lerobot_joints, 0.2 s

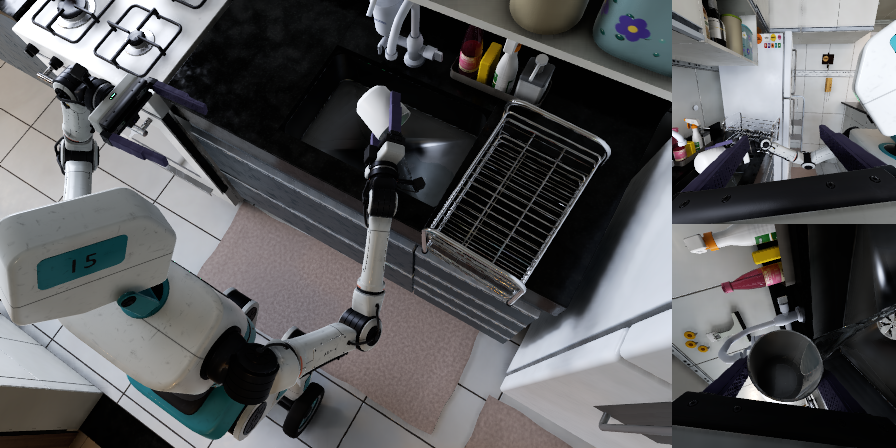R joints 38 20 -16 92 -135 41 104, 722 -143 115, 87 47 -13, -31 33 -89, 96. L joints 63 48 -10 116 -54 68 -3, 361 96 374, 10 -99 -10, -98 -11 16, 128. Torso joints 286. Camera 140 -532 1229, 23 28 -93, 52 -84 -13
{"right_j1.pos": 38.5, "right_j2.pos": 20.0, "right_j3.pos": -16.5, "right_j4.pos": 91.8, "right_j5.pos": -134.8, "right_j6.pos": 41.2, "right_j7.pos": 104.0, "right_grip.pos": 75, "left_j1.pos": 62.6, "left_j2.pos": 48.0, "left_j3.pos": -10.2, "left_j4.pos": 116.1, "left_j5.pos": -54.3, "left_j6.pos": 68.3, "left_j7.pos": -3.5, "left_grip.pos": 100, "t1.pos": 285.8}

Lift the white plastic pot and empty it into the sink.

{"right_j1.pos": 36.5, "right_j2.pos": 18.3, "right_j3.pos": -14.4, "right_j4.pos": 91.8, "right_j5.pos": -133.0, "right_j6.pos": 37.3, "right_j7.pos": 108.1, "right_grip.pos": 67, "left_j1.pos": 62.7, "left_j2.pos": 48.0, "left_j3.pos": -10.3, "left_j4.pos": 116.1, "left_j5.pos": -54.3, "left_j6.pos": 68.2, "left_j7.pos": -3.4, "left_grip.pos": 100, "t1.pos": 285.6}
